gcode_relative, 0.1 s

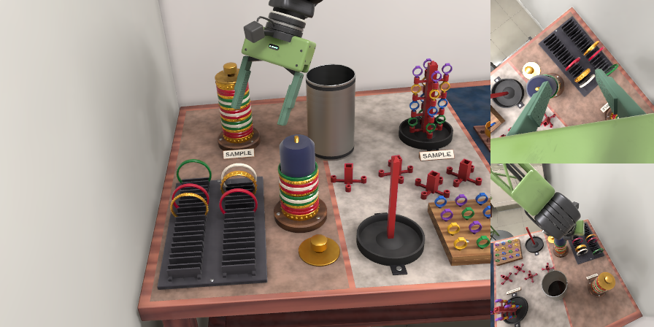R 995 -33 1060, 7 50 -87, 96 19 19, 80. Base. Camera 464 584 1515, 56 -60 -57, -77 -63 -10

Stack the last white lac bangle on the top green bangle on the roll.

G91 G1 X9.7 Y1.3 Z-6.4 A-3.6 B-1.0 C1.5 S79.5
